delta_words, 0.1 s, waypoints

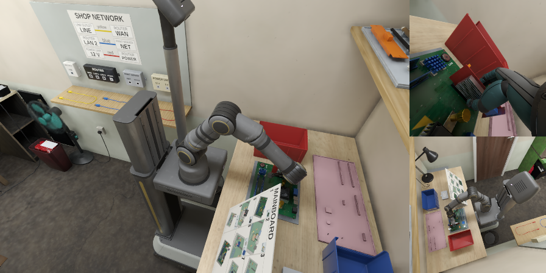R 340 775 555, 12 99 9, 32 -13 94, 25, tips 12 21 104, 17 58 105, 5 58 105. Base. Camera 839, -2 69 72, 100 3 0

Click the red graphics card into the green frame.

R up 2 tipleft 1 open 1t501501500i502500500m500500499 B500501500
